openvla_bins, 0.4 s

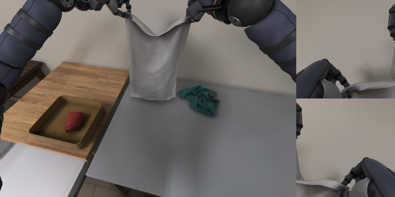R 140 -275 467, -14 5 99, -17 -99 2, 0, tips 16 40 123, 16 57 125, 7 45 63, -10 43 56, -22 42 51. L -77 -313 501, 41 15 90, -49 87 8, 0, tips 15 -40 123, 16 -56 125, 7 -45 62, -10 -43 56, -22 -42 51. Base. Head 5 48. Camera 1451, 0 -67 -74

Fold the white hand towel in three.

132 102 120 135 128 128 0 128 128 128 128 128 128 128 128 128 128 128 128 128 128 128 132 102 120 133 130 126 0 128 128 128 128 128 128 128 128 128 128 128 128 128 128 128 128 128 128 128 128
